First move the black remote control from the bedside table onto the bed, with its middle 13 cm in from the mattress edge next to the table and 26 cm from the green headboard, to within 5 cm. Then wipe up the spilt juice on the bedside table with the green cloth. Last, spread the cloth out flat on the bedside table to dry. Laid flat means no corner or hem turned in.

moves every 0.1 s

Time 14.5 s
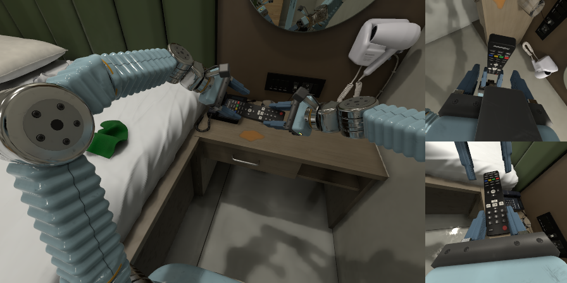C543 R542592377441546567534439571046e587543261 L522586381579560515534438571071e444541299

hold
R500498499
hold
hold
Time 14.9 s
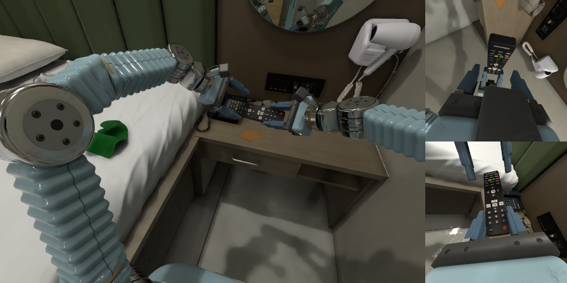C543 R542592377442546567534439571046e587543261 L522586381579560515534439571071e444541299

L500497499
hold
hold
hold
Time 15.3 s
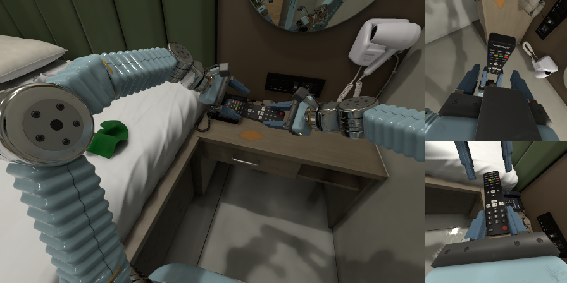C543 R542592377442546567534439571046e587543261 L522585381579560515534439571071e444541299

L503501500
L507505501
L512510504
L514513505
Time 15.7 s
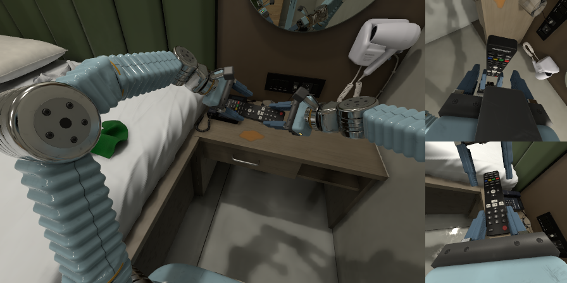C543 R542592377442546567534439571046e587543261 L525589383578560515534439571071e445541301

L513512504
L509509503
hold
L501500500
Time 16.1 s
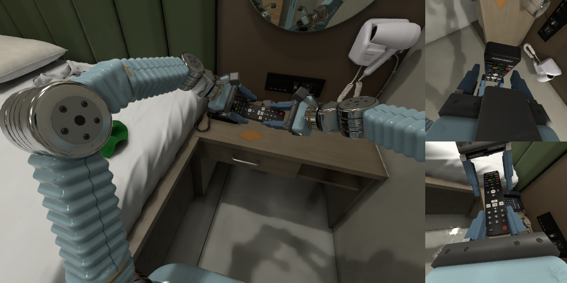C543 R542592377442546567534439571046e587543261 L528592384579560515534439571071e448542304

hold
L500499499500500500469
hold
hold
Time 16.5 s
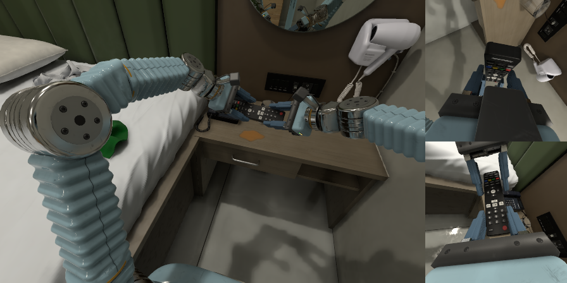C543 R542592377442546567534439571046e587543261 L528592384579560514534439571048e448542304

hold
L500498500
hold
R499498499500499500520
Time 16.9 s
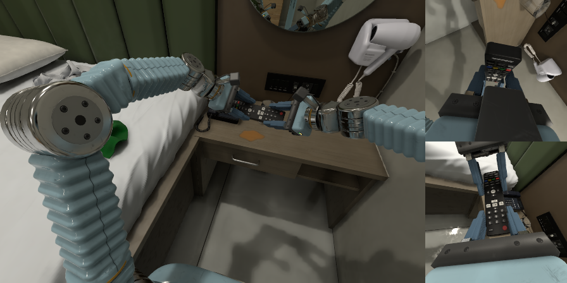C543 R542592377442546567534439571046e587543261 L528592384579560514534439571047e448542304

L500498499500500500492
hold
hold
hold
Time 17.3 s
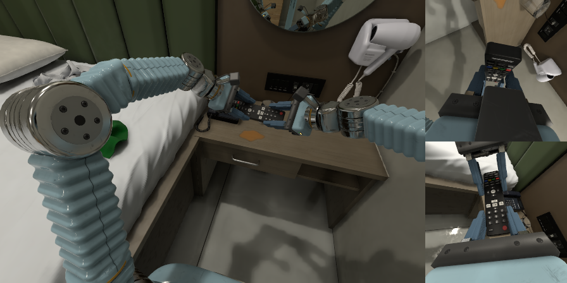C543 R542592377441546567534439571048e587543261 L528592384578560514534439571047e448542304

hold
hold
hold
R502496497 L496498501
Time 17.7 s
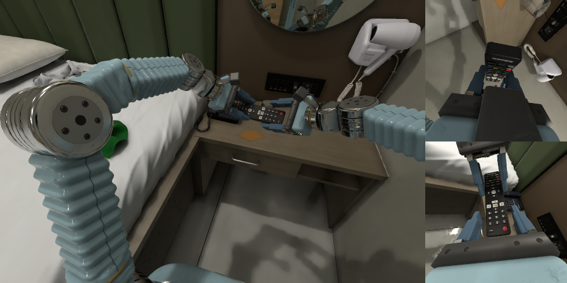C543 R542592377441546567534439572066e587543261 L528592384578560514534439571047e448542304

R505492492 L490498504
R510488485500502500500 L481498509500498500500
R516487480499504501500 L473499514499495499500
R521491480496507502500 L469499518497491498500
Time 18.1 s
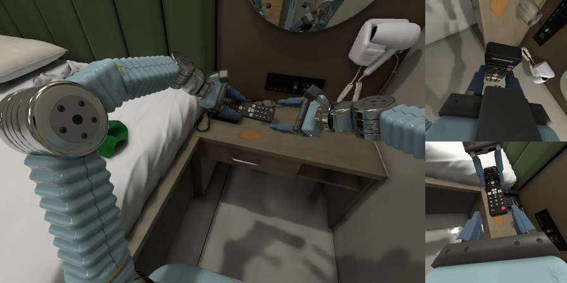C543 R546588372443545568536439571066e586541254 L522592387578560516532439573047e446543304

R525501485493510503500 L470500519495487498500
R528509489492514503500 L473500518493484497500
R529514492491516504500 L475500517493482497500
R530516493491516504500 L476500518493482497500
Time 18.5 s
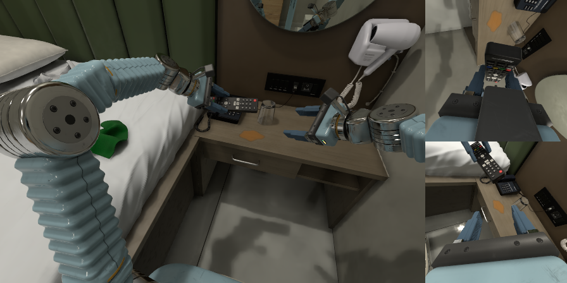C543 R559592367455551573554451568066e586540247 L509593396575559529510446584047e443543304

R530517494490516504500 L476500518493482497500
R530517494490516504500 L475500518493482497500
R529516493491517504500 L475500517493482496500
R529517493491517504500 L475500517493482496500
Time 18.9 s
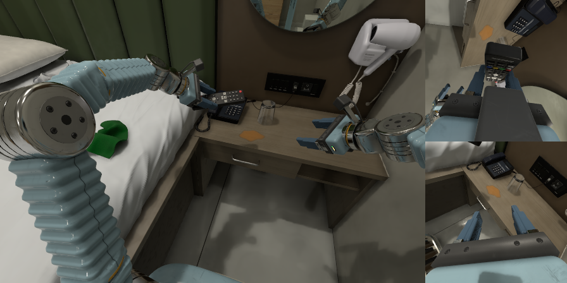C543 R569599365467558574569462561066e586539245 L500594403570559540488454588047e442543303

R530517493490517504500 L474501517493482497500
R531517493490516503500 L474500517493482497500
R530516492490516503500 L475500518493482497500
R528516492491516504500 L475500517493482497500
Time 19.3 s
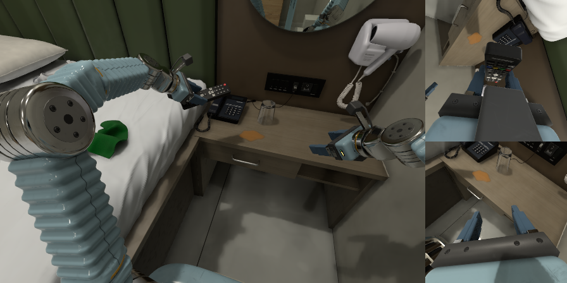C543 R583607362482568571585475546066e586539245 L488595411560561552461466586047e442543303

R527515492491516504500 L475501517493482497500
R523513493492513503500 L474501517493482497500
R517508495495510502500 L474501516493482497500
R510505497497506501500 L474501516493481497500
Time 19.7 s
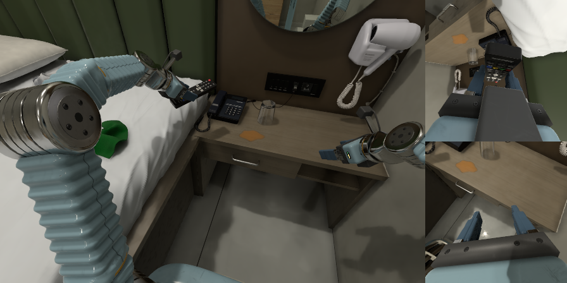C543 R592612359491574567593482532066e585539246 L477596418548565559438477575047e443543305

L475501516493482497500
L475501516493482497500
L474501516493482497500
L474501515493482497500
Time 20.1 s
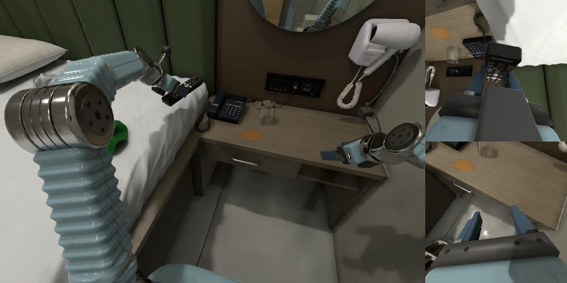C543 R592613359491574566593483532066e585539246 L467597425536569563420488559047e447545308

L474501516493482497500
L475501515493482497500
L475501515494482497500
L474504516494484497500
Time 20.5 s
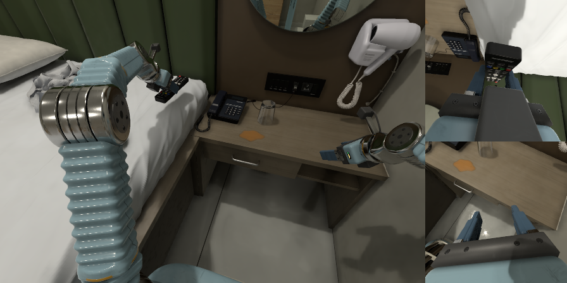C543 R592613359491574566593482532066e585539246 L458599431524574563409496540047e451548314

L474509518495487498500
L475516519497491499500
L477521519
L481523516
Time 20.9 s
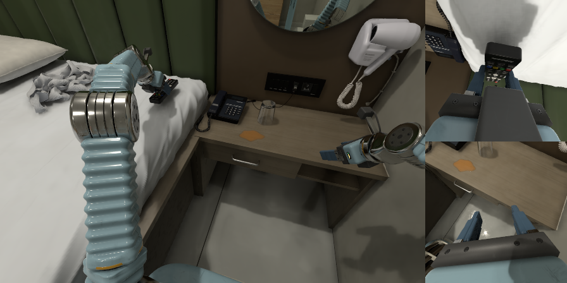C543 R592613359491574566593482532066e585539246 L446607440517577562404500528047e452555324

L487521511
L493514505
L498508501
L500503500500500500524
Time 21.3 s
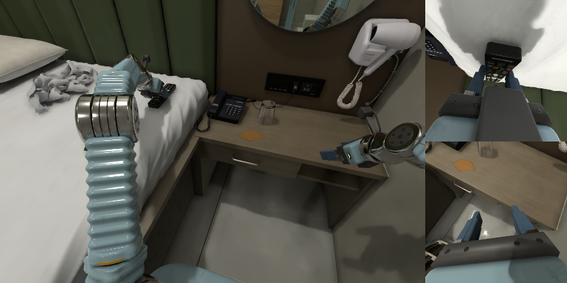C543 R592612359491574566593482532066e585539246 L444613442518577562404500528047e450559328

hold
hold
hold
hold
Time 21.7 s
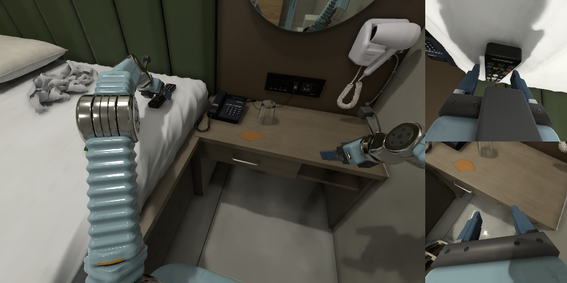C543 R592613359491574566593482532066e585539246 L444613442518577562404500528071e450560328

hold
hold
hold
L499492496
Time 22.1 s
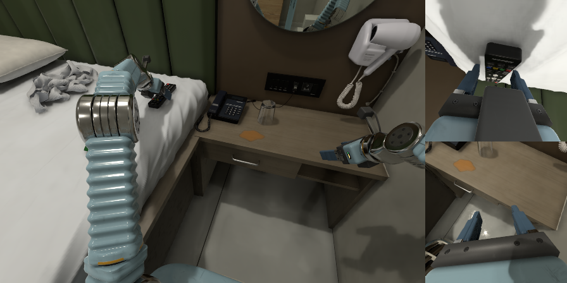C543 R592613359491574566593482532066e585539246 L444613442518577562404500528071e450560328

L498484492500500500488
L496475484498503501500
L494472476495506503479
L491476466491513505500
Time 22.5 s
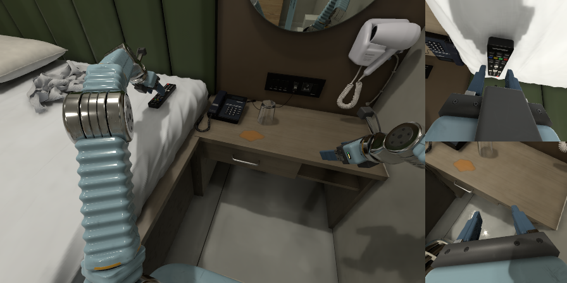C543 R592613359491574566593482532066e585539246 L442605436519579559405499532046e449556324

L490484459487519508489
L488491454483524510500
L488495451481526511500
L486497449482526513500
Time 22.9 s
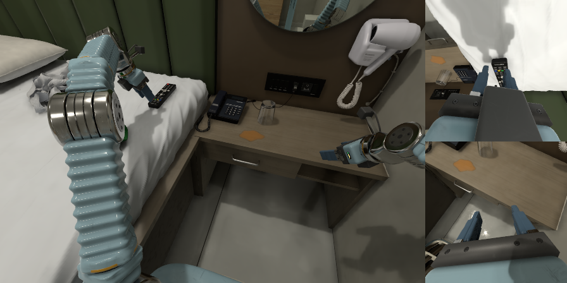C543 R592613359491574566593483532066e585539246 L437601416521593530422497563035e446554321

L485497449483526515500
L485497451485527516500
L484498452487527518500
L483498451488527519500
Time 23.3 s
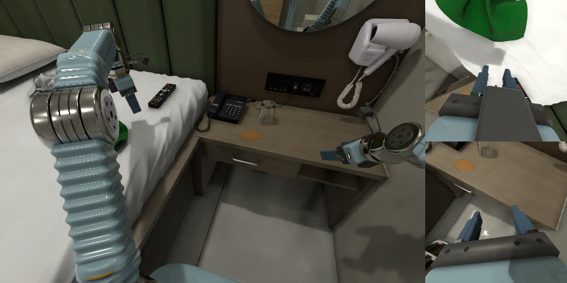C543 R592613359491574566593483532066e585539246 L431600399508599509448497585035e446550316

L483498452489526520500e505481471
L482499454491526521500
L482499455494526522500
R500498499 L481499455497526522500
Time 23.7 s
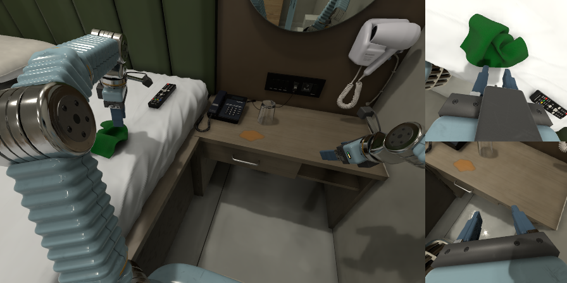C543 R592612359491574566593483532066e585539246 L424600380480598499483497598035e444541301

L482499457499526522500
L484500460499526521500
L486500465500524519500
L489499474500518515500
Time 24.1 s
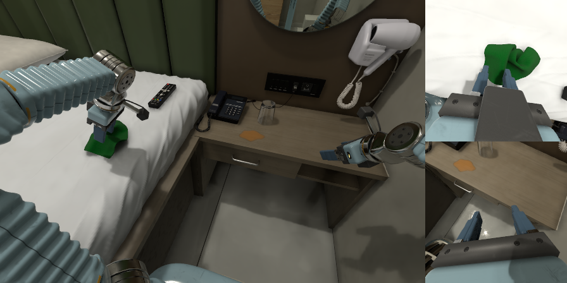C543 R592612359491574566593483532066e585539247 L417601363452587513523498597035e426540280

L493499483500511510500
L497499491500506505500
hold
hold
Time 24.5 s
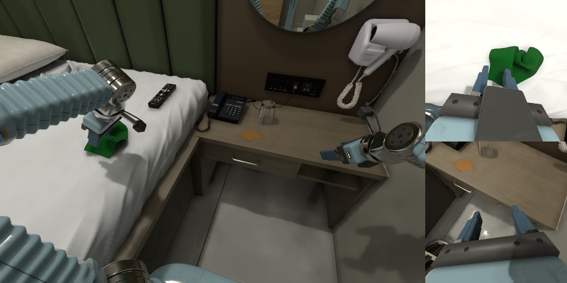C543 R592612359491574566593483532066e586539247 L415601360448584517531500595035e420542275

hold
L500503499
L501508500
L502515501
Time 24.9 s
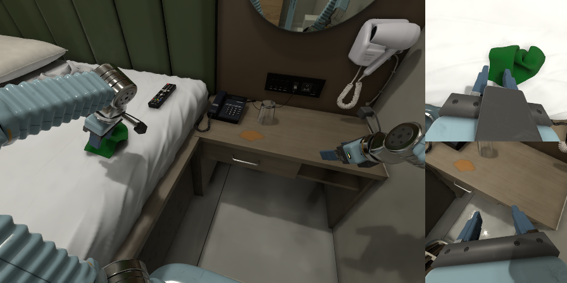C543 R592612359491574566593482532066e586539247 L416604360448584517530500595035e420542275

L502519502
L501519502
L501517500500500500500
L501512499
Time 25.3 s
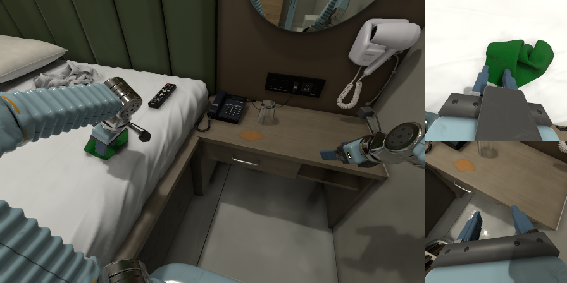C543 R592612359491574566593482532066e585539247 L416612361448584516530500595035e423541277

L500508499
hold
L500500499
hold
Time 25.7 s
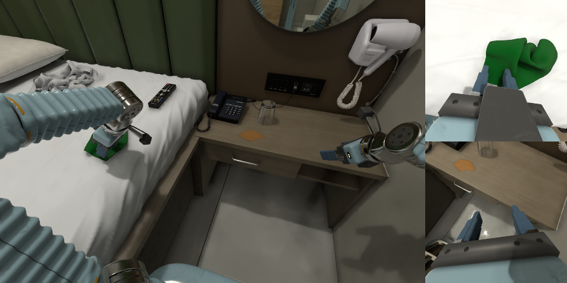C543 R592612359491574566593482532066e585539247 L416613361448584517530500595035e424541278

L500499499500500500490
L500499500500500500490
L500499500500500500490
L500499499500500500490
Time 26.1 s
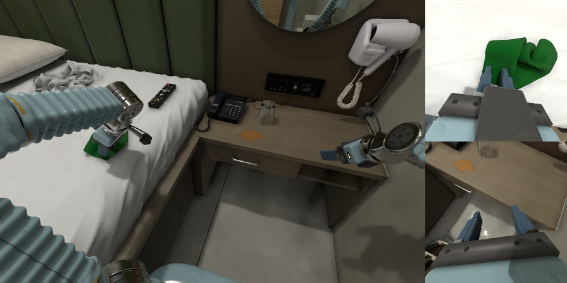C543 R592612359491574566593483532066e585539247 L416613361448584517530500595017e424541278

L500499499500500500490
hold
L500499499500500500493
L500499499500500500493
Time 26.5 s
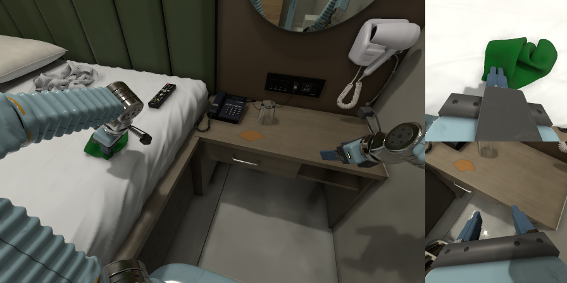C543 R592612359491574566593483532066e585539247 L416613361448584517530500595004e424541278

L500499499500500500495
hold
hold
hold
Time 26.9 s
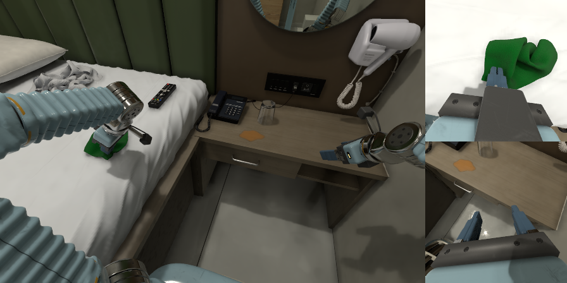C543 R592612359491574566593482532066e585539247 L416613361448584517530500595002e424541278

L501492502500501500500
L503484505500503500500
L506471510500507500500
L509460514500510500500
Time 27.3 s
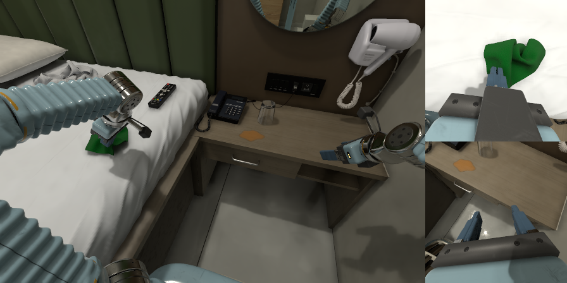C543 R592612359491574566593482532066e585539247 L418605364449584520537500593002e423541277

L514452518500512500500
L518450521500514500500
L525453523501516500500
L532456524501517500500
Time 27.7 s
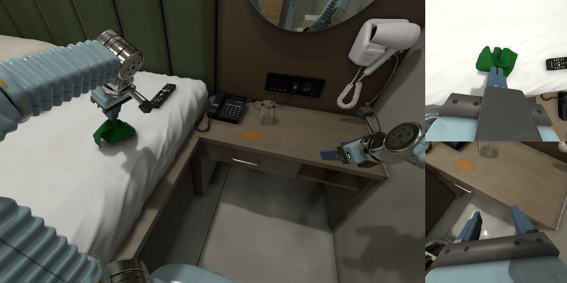C543 R592612359491574566593482532066e585539247 L426586372455584530555500584002e426540279

L539461526501519501500
L543464526500520501500
L545465526500520500500
L545466526501520500500
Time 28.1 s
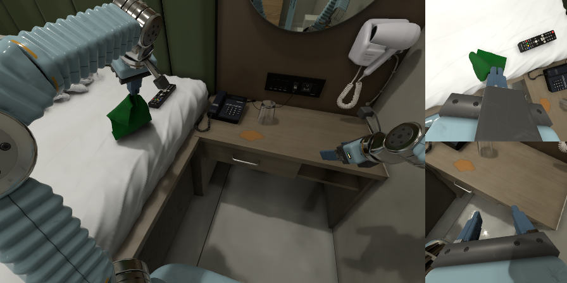C543 R592612359491574566593482532066e585539247 L441574382463584539573501568002e436538285

L545469526501521500500
L545474525502520500500
L546485524503519500500
L546495523504519500500
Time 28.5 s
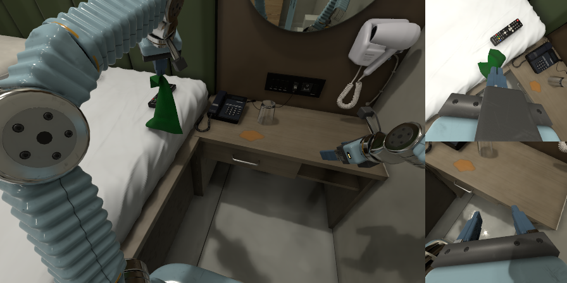C543 R592612359491574566593482532066e585539247 L460564393475583549589500545002e447537292

L547506523504519500500e520501509
L548512522505519500500
L548515521505518500500
L547515521505518499500
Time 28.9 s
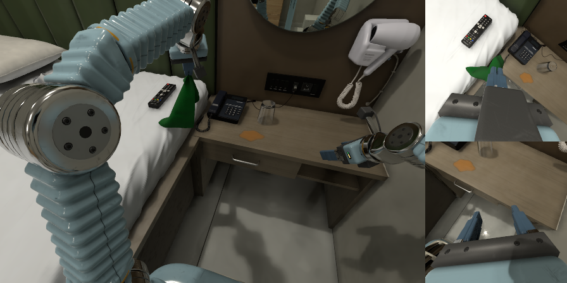C543 R592612359491574566593482532066e585539247 L483569403491580560598499518002e455538296

L548516521505518499500
L548516521505518499500
L548516521505518500500
L548516521505519499500
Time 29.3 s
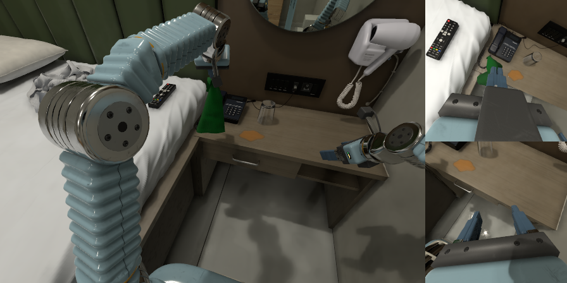C543 R592613359491574566593483532066e585539246 L502576412506576565600498492002e462541302

L548515520505518499500
L547516520505518499500
L548516519505518500500
L545517517504516500500
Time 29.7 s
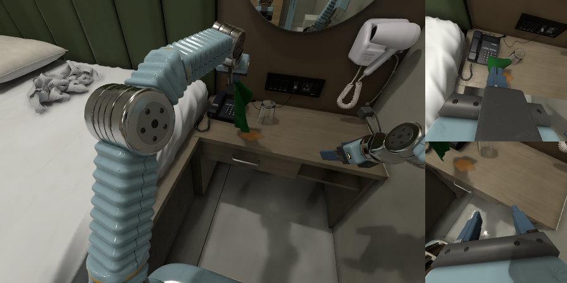C543 R595611358491574566593482532066e588537245 L525581419523572566595500468002e472544309

L541521511502513500500
L537525505501510500500
L532528499499506500500
L529530494497503501500
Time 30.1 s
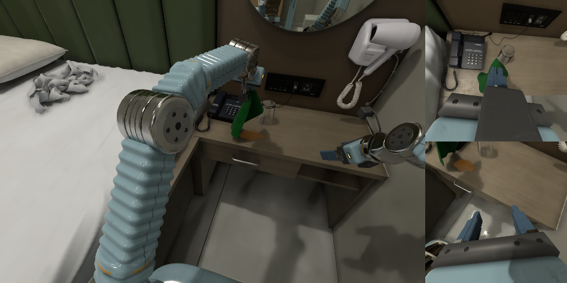C543 R595611358491574566593483532066e588537245 L538590421530572563590500457002e478550316

L526531491496501502500
L526533490496501502500
L525533491496501502500
L524532492496500502500
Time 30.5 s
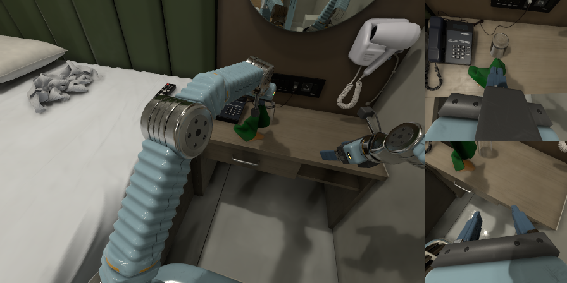C543 R595611358491574566593483532066e588537245 L550606418528577558590500456002e486555318

L518531494497500501500
L508531497497500501500
L494529501498499501500
L485528504
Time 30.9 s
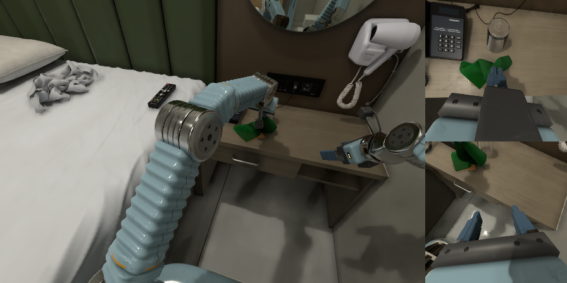C543 R595611358491574566593483532066e588537245 L552619417526579555590500457002e491559320

L479527506499498500500
L476528507499498500500
L475528507499498500500
L475527507499498501500
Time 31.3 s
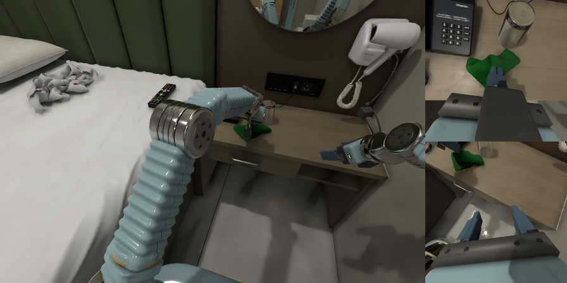C543 R595611358491574566593483532066e588537245 L543631420524580555591500460002e488560323

L476527507499497501500
L479525506499498500500
L482521505499498500500
L486515503
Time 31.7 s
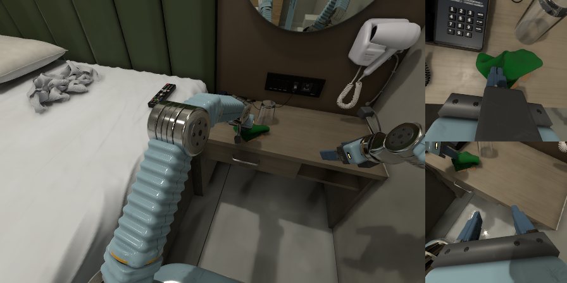C543 R595611358491574566593483532066e588537245 L535642423522581554593500463002e485562326

L491510502
L494505501
L498502500
hold
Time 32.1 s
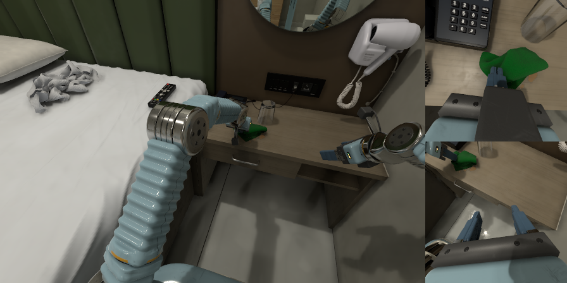C543 R595611358491574566593483532066e588537245 L533644423522581555593500463002e485563327

hold
hold
L505499496
L513499491500501500500
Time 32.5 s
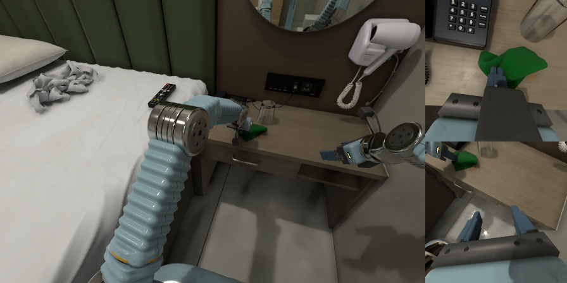C543 R595611358491574566593483532066e588537245 L534644423522581555593500463002e485563327

L523498486500503500500
L529498483500504500500
L533499483500504500500
L534499484500504500500
